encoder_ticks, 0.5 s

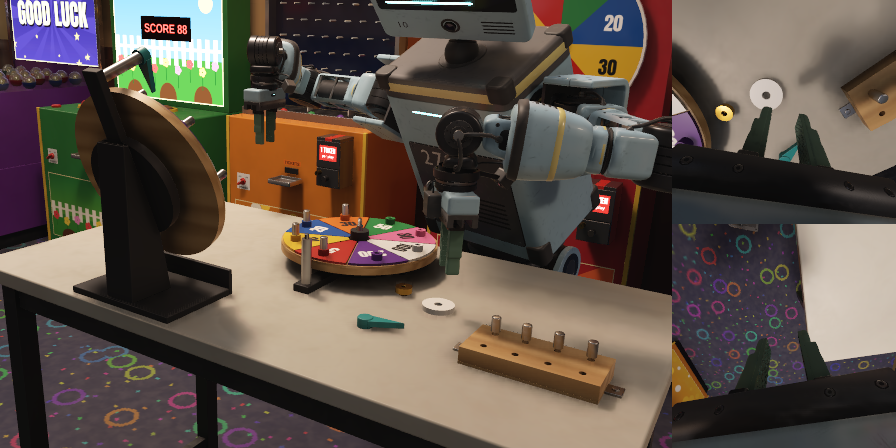R joints 146 99 -93 131 -77 110 -74, 302 -445 1005, 0 0 -100, 94 33 0, 34. L joints 119 58 -85 112 92 -94 18, 476 291 932, 0 0 -100, 59 81 0, 30. Torso joints 381. Base. Camera 1312 956 1304, -64 -71 -29, -75 66 3
3707,3172,988,3544,1172,3300,1204,34,3400,2711,1079,3318,3092,975,2248,30,381,0,0,2048

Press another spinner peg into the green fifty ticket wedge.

3710,3171,992,3542,1175,3304,1204,34,3387,2794,1070,3154,3066,994,1879,30,379,0,0,2048
